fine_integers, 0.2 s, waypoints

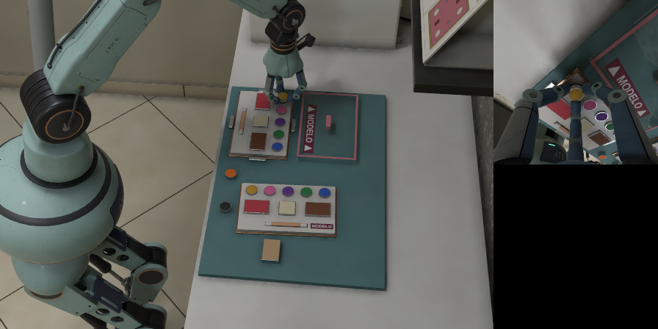R 453 212 41, -1 0 -100, 19 -98 0, 22, tips 0 -19 147, 16 10 147, -16 10 147. Base. Camera 344 -1212 1408, 1 66 -75, 100 -4 -3
45336,21186,4052,31250,3035,-84,2194,0,-1861,14659,1646,1010,14663,-1644,950,14690,0,0,0

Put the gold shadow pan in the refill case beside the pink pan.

45329,21216,3750,31251,3039,-68,824,0,-1767,14661,1491,959,14679,-1505,856,14663,36,7,0
